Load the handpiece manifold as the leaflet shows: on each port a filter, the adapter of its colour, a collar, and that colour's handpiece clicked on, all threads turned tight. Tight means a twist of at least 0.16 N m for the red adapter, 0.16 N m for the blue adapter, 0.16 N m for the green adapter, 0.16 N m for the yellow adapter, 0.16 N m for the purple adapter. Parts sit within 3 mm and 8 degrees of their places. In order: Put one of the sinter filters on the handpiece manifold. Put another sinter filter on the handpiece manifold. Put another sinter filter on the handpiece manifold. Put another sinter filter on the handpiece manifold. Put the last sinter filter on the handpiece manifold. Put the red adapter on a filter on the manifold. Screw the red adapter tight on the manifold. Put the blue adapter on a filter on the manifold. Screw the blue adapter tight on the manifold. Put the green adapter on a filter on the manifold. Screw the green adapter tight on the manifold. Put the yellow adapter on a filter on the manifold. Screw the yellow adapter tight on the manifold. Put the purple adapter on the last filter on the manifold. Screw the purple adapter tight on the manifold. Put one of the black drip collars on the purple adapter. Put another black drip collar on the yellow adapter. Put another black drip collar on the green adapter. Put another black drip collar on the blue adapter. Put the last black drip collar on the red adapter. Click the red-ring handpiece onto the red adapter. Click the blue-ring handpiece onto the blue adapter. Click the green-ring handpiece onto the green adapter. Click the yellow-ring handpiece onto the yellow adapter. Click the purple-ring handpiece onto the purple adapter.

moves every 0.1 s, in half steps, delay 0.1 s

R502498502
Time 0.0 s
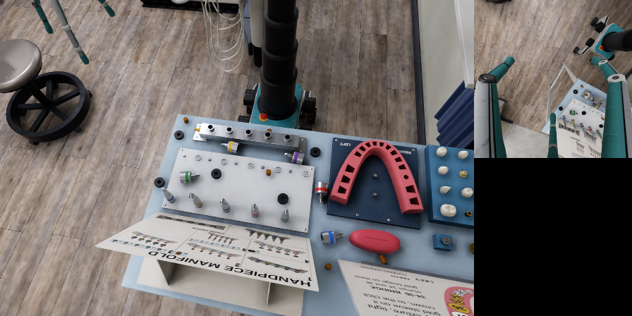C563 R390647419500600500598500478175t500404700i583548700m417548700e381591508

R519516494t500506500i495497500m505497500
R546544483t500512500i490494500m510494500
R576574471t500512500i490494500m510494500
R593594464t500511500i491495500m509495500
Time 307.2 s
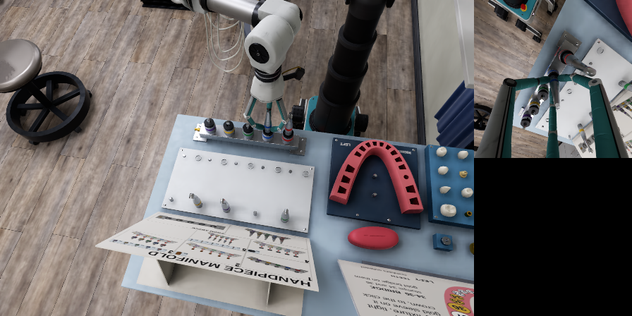C563 R509697374500600496481496402018t500487698i516509699m487507699e450626447

R505470503500502500500t500489501m491505501
R503446504t500491501i505503501m493504501
R503422504t500496501i500501501
R504402499i499500500m499501500e489458488
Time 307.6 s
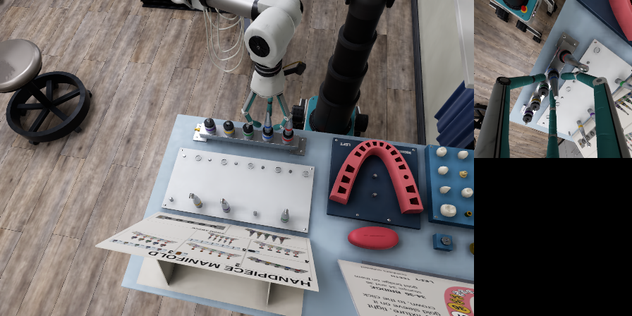C563 R509691374500600496480496402038t500475699i524513699m478512699e450624447

R506396487e495458474
R512416445
R519448397504500499500
R526482359
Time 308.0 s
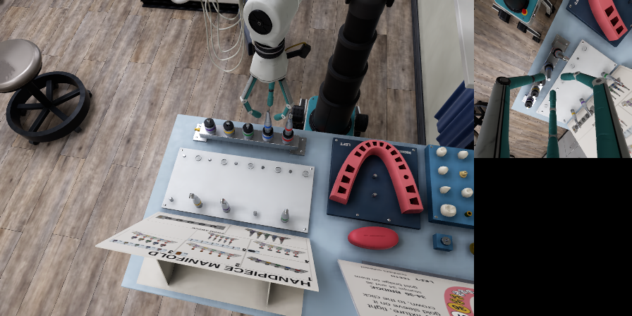C563 R509675369500600495480495402038t500474699i522513699m478513699e449618442

R528500340504500501500
R528508338502500502500
R526512338
R524516339500500502500e588494387
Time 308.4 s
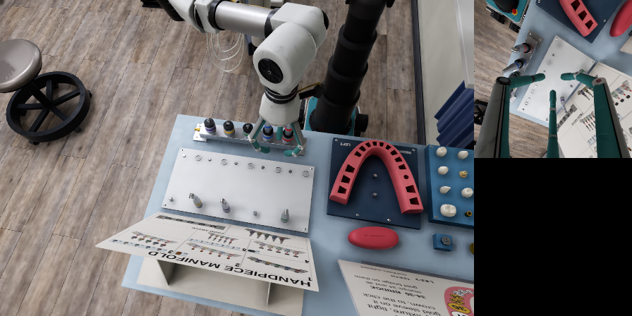C563 R514675341500600499480499402039t500474699i522513699m478513699e462622419

R523528345e592490397
R517560380
R511596422498500500500
R504618467
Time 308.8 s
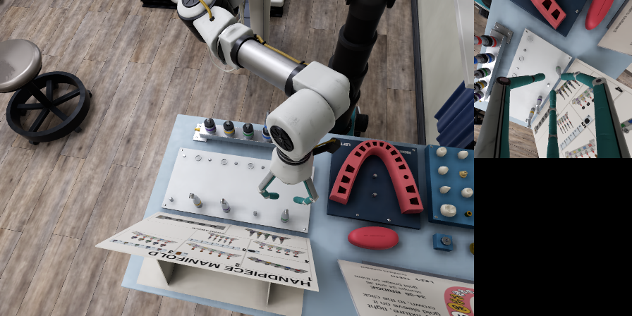C563 R518682316500600501480501402039t500474699i522513699m478513699e478621399

R500620490
R500612500
R500596502
R502562502
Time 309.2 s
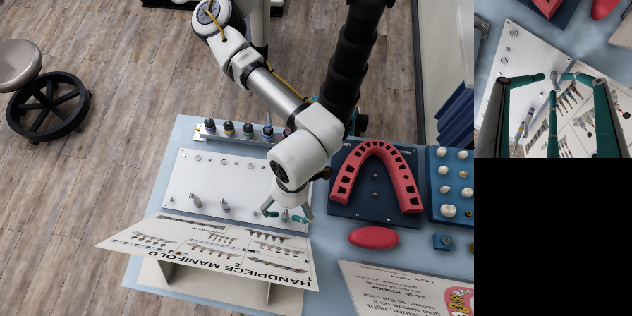C563 R518703313501600501480501402039t500474699i522513699m478513699e484629398

hold
hold
hold
hold
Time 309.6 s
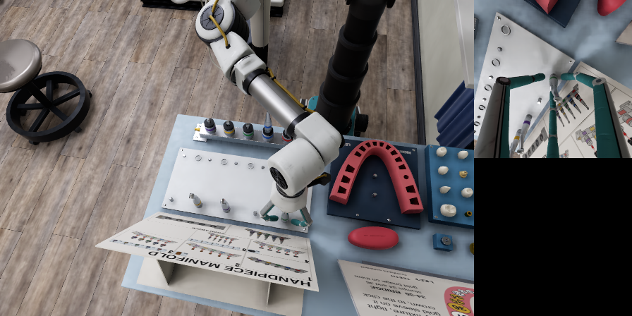C563 R518709313500600500480500402039t500474699i522513699m478513699e485632399

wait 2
R503508504
R503516504
R503524504e502504502
R502522502
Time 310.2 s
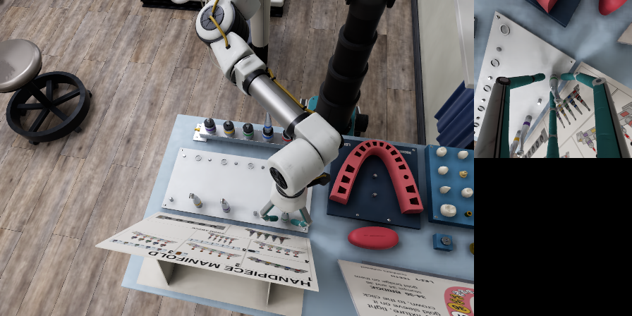C563 R518710313500600500480500402039t500474699i522513699m478513699e485633400

hold
hold
hold
Rt500503500i498499500m502499500
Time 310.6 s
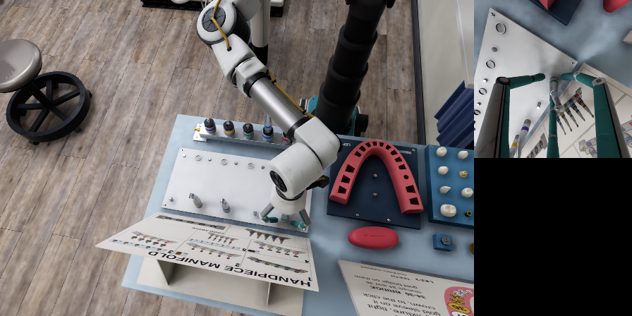C563 R518714313500600500480500402039t500474699i522513699m478513699e486633400

Rt500505500i496498500m504498500
hold
Rt500505500i496498500m504498500
Rt500505500i496498500m504498500
Rt500505500i496498500
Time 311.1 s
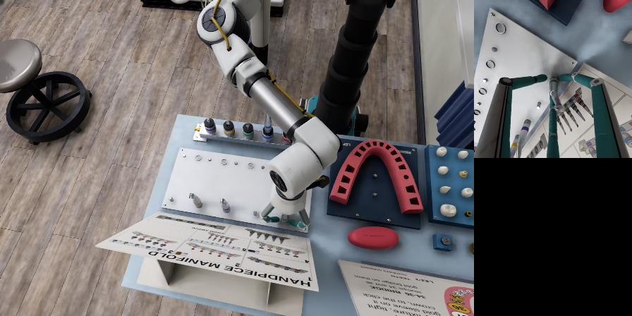C563 R518714313500600500480500402029t500479699i518511699m482510699e486633400

Rt500505500i496498500m503498500
Rt500505500i496497500m503498500
Rt500505500i496497500m503498500
Rt500505500i500499500m504498500
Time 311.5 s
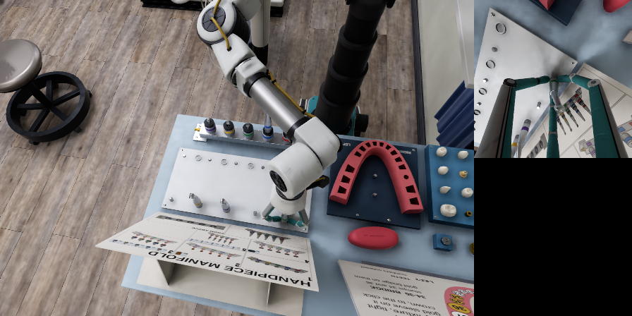C563 R518714313500600500480500402018t500486699i514508699m486508699e486633400

Rt500502499i497498499m502499499
Rt500506497i492495496m507496497
Rt500505498i492495497
R502498502m506496498
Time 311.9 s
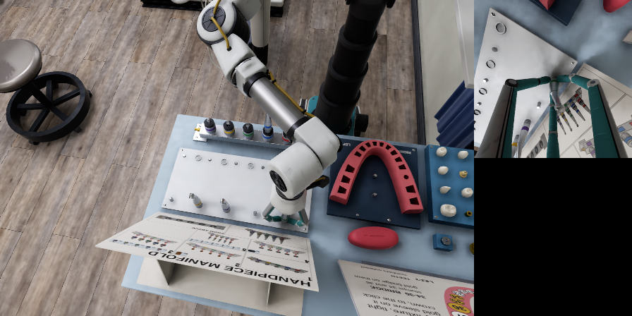C563 R518714313500600500480500402015t500488699i513508699m487508699e486633400

Rt500504499i493496498
hold
hold
R502486502
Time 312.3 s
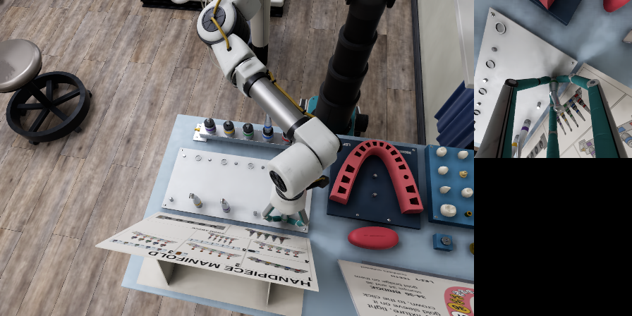C563 R518714313500600500480500402015t500488699i513508699m487507699e486633400

R502470502
R502444502
R500426508
R492414532
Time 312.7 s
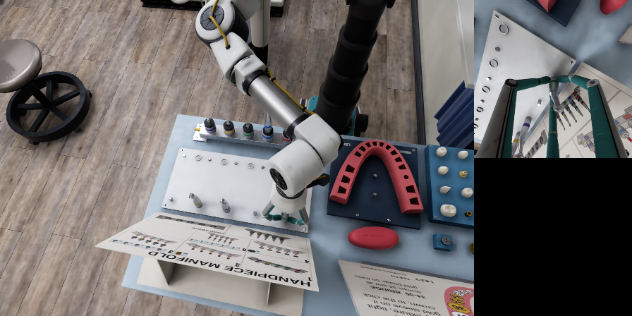C563 R518710313500600500480500402015t500488699i513508699m487507699e485632400

R482414563t500506498i492496497m508496497
R467432600498500500500i491495497m509496497e412482572
R458456628t500507498m509495497e401488599
R451472646
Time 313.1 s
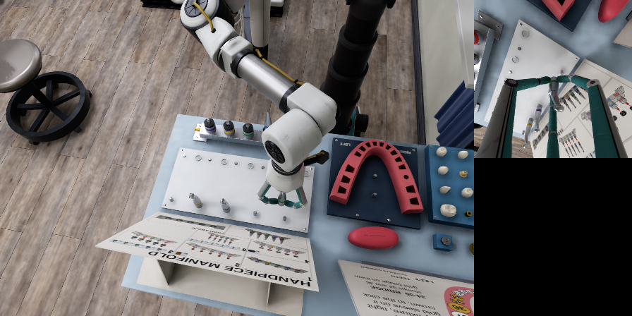C563 R514695322500600499480499402014t500488699i513508699m487507699e475628406

R452478650500500500500
R451478648
R451478648500500500500
R451478648500500500500
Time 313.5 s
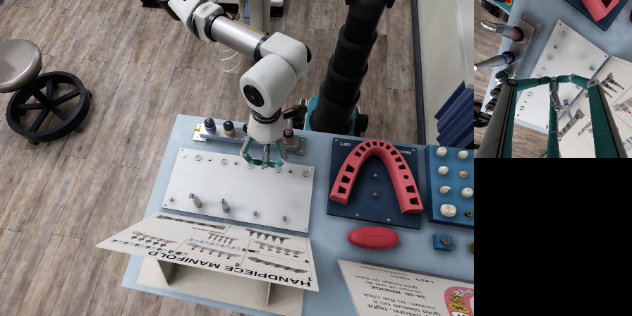C563 R505691348499600497480497402014t500489699i513508699m487507699e458626428

R454482641500500500500
R465500615
R477518580
R490520541
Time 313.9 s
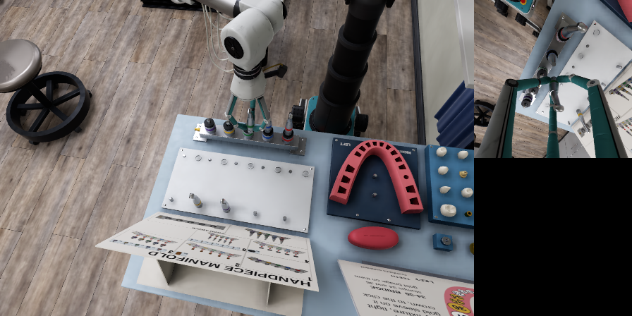C563 R496689372499600496480496402014t500488699i513508699m487507699e447618451

hold
hold
hold
R503498504
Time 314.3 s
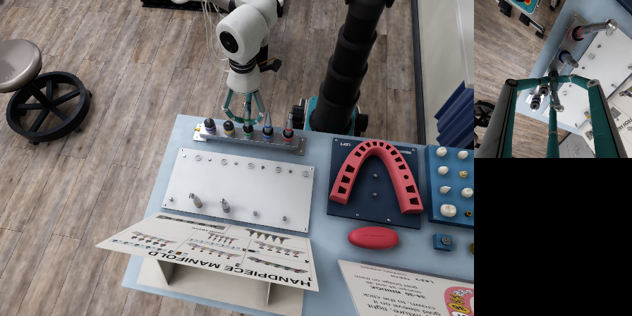C563 R495692377500600496480496402014t500488699i513508699m487507699e446617456

hold
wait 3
R502500502
R502504502
R503508504t500506498m510496497
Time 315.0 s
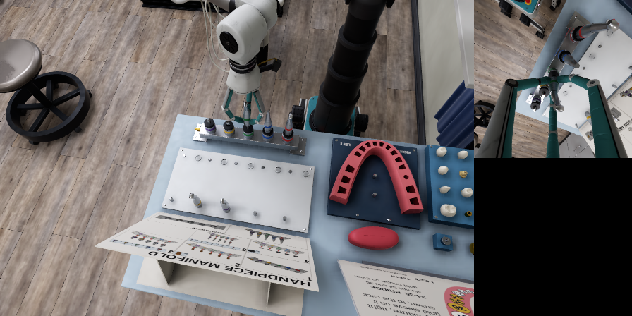C563 R495692377500600497480497402014t500488699i513508699m487507699e446617456

R503510504
R502510502
R502510502498500500500
R502512502
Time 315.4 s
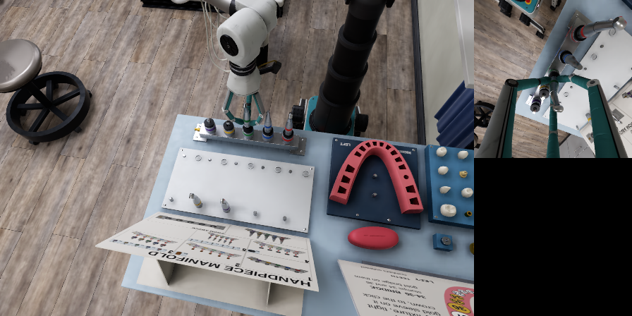C563 R495694378500600497480497402014t500488699i513507699m488508699e446617457

R502512502
R502510502
R502506502
hold
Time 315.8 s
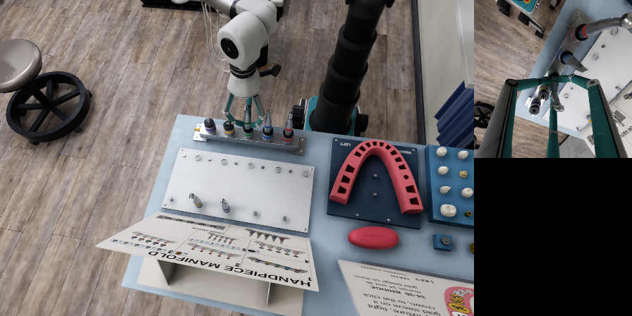C563 R495696377500600496480496402014t500489699i513507699m488508699e446618457

R502500502i490496497m508495497
hold
hold
hold
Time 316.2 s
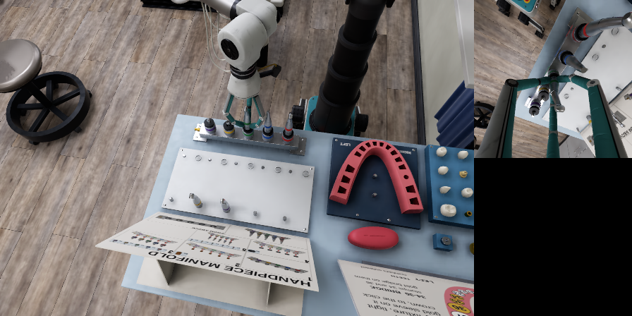C563 R495697377500600496480496402014t500489699i513508699m488508699e446618457

R502500502t500508497i487494495m511493496
R502502502t500513495i480490492m517490493
R502506502t500514495i478488491m519488492
R502508502m520488491
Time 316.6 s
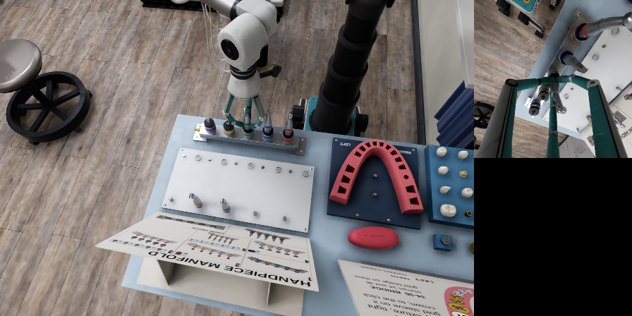C563 R495697377500600496480496402013t500490698i512508699m488508699e446619457

R502512502
R502514502m520489492
R502516502i479489491m519490492
R502518502
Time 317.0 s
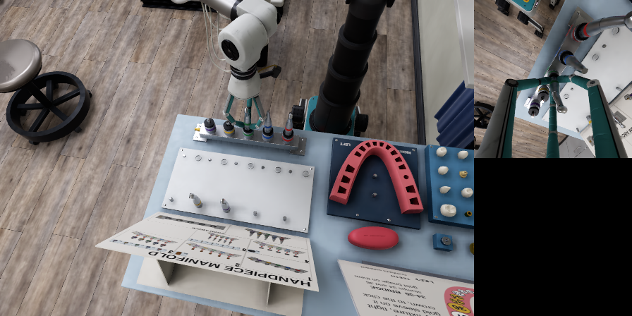C563 R495698377499600496480496402013t500490698i512508699m488507698e446619457

hold
Rt500514495i480488492m519489493
R502508502
R502502502e496490503
R502502502
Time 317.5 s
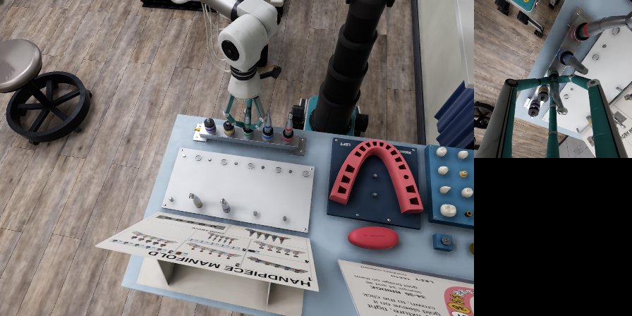C563 R495698377499600495480495402012t500490698i512508698m488507698e446619457

hold
R503502504
hold
hold
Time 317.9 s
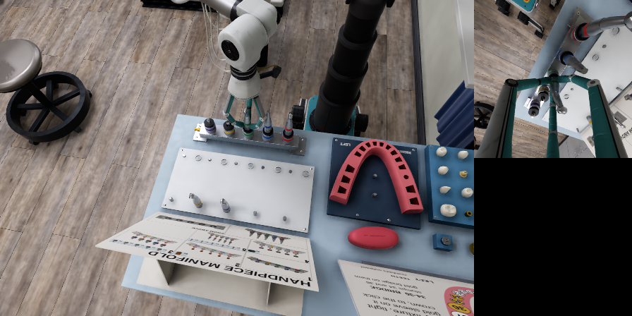C563 R495698377500600496480496402013t500490698i512508699m488507698e446618457

R502498502
R502494502
hold
hold
hold
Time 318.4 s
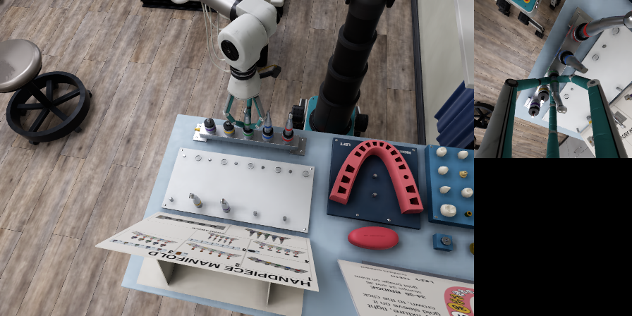C563 R495697377500600496480496402013t500490698i513508699m488507699e446618457

hold
Rt500511496i484490493m514492494
R502496502500498500500t500504499i494497498m505497498
Rt500499500i501500500m499500500
Rt500499500i501501500m499501500
Rt500498500i501501500m499501500
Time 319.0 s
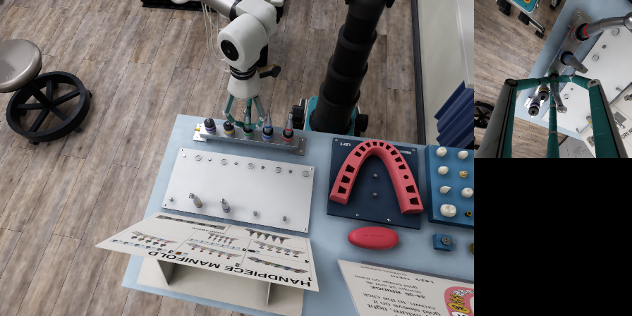C563 R495697377500600496481496402017t500488699i514509699m487508699e446618457

R502494502t500498500i502501500m498501500
R502484502t500493500i505502500m495502500
R503470504500502500500t500489500i508504500m492505500
R503444504t500490501i506503500
R503422506t500494501m496503500
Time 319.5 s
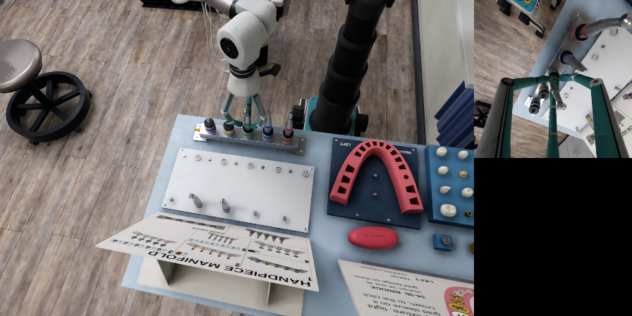C563 R495695377500600496481496402029t500480699i519511699m482510699e446617457

R500400500
R494394489t500499500
R468416451
R442450409502500500500
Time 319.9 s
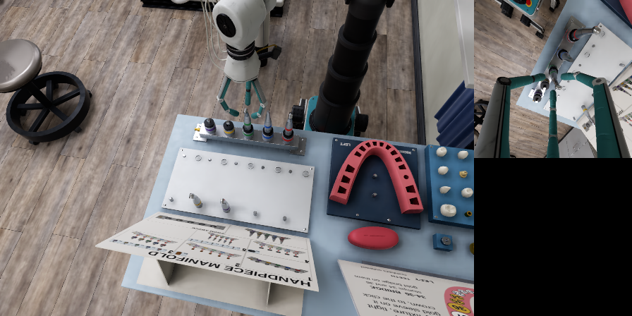C563 R494680377500600496480496402038t500474700i523513700m478513699e444612456

R421482377504500499500
R413500364504500501500
R408508363e531512406
R408512363502500502500
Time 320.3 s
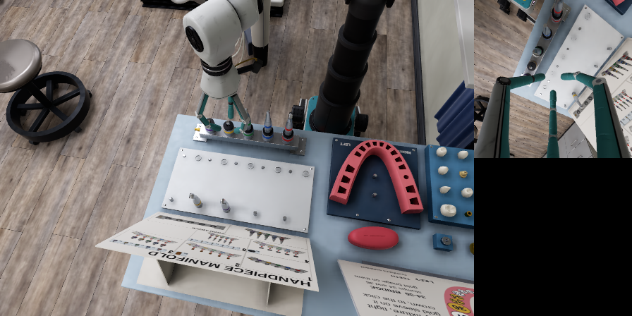C563 R482674358501600498480498402039t500474699i523513700m478513699e447614444

R406514363
R411524369500500502500
R431558397
R456594433
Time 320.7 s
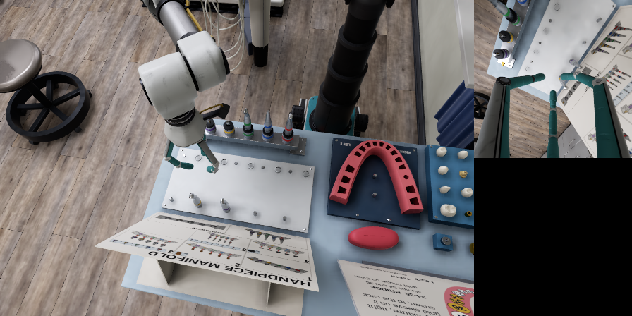C563 R465677334502600500480501402039t500474699i523513700m478513699e455615425

R478618470
R490620490
R498612500
R502596502e518534497
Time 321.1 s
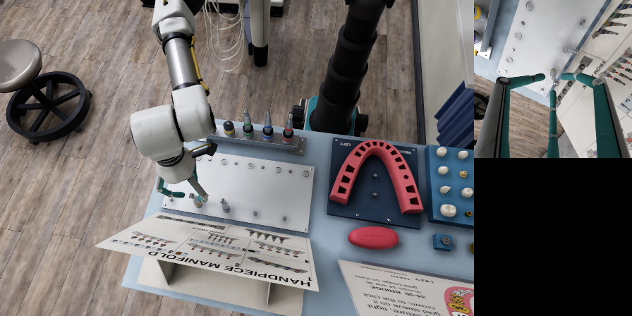C563 R459695325501600501480501402039t500474699i523513700m478513699e462621417

R503562504498500502500
hold
R502504502
hold
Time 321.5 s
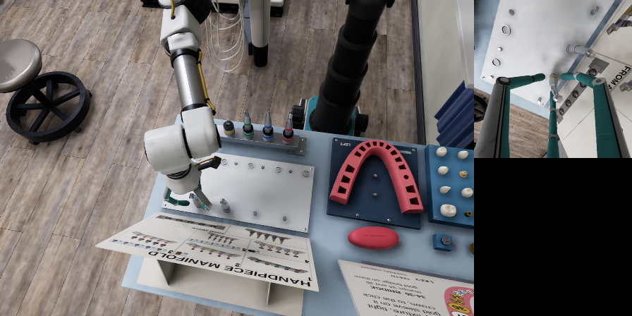C563 R459709325500600500480500402039t500474699i523513700m478513699e464626417

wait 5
R503496504
hold
hold
hold
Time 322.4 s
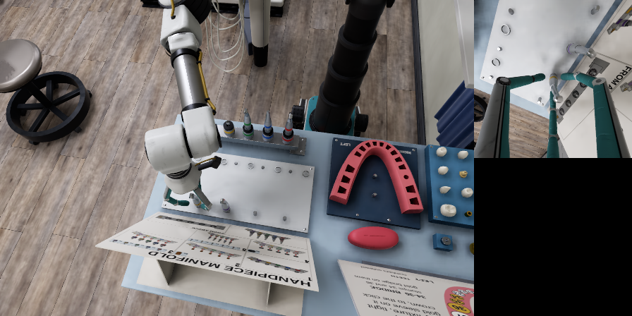C563 R459709325500600500480500402039t500474699i523513700m478513699e464626417

R505506503
R505518503
R503526504
R503524504
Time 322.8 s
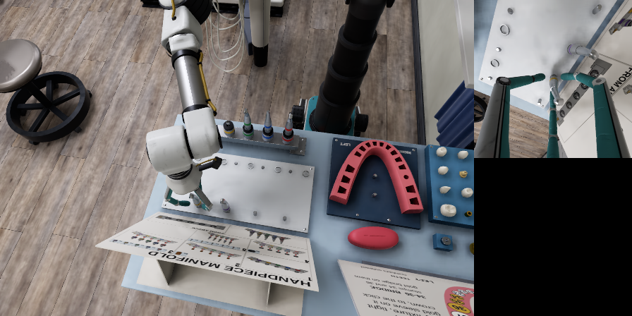C563 R459710325500600500480500402039t500474699i523513700m478513699e465626417

R501514504
hold
R502498502
Rt500503500i498499500m502499500
Rt500505500i496497500m503498500
